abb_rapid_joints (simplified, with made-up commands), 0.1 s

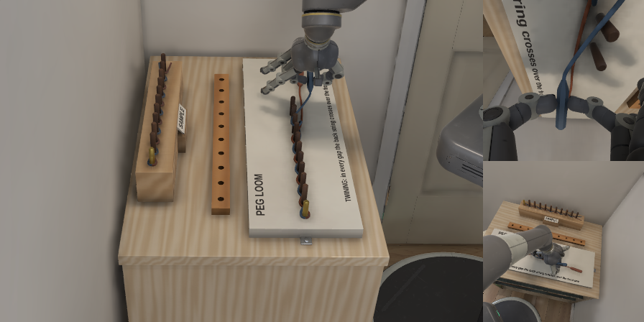R joints -32 19 -5 119 -48 50 0, 539 121 895, 27 -33 -90, 76 64 0, 12, tips 0 -21 158, 30 112 167, 0 15 160, -30 114 166. Torso joints 668. Base. Camera -327 1425 1862, 50 -60 -62, -76 -65 2
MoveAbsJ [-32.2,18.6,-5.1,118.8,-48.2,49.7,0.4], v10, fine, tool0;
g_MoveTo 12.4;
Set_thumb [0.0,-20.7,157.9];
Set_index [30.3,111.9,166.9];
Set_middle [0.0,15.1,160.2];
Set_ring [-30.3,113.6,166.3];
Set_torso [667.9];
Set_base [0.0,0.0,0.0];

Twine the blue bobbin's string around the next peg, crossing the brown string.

MoveAbsJ [-22.6,20.2,-6.0,115.3,-29.3,48.7,-16.7], v400, fine, tool0;
g_MoveTo 0.0;
Set_thumb [0.0,-18.7,157.2];
Set_index [30.3,112.0,166.8];
Set_middle [0.0,11.4,158.4];
Set_ring [-30.3,117.0,163.5];
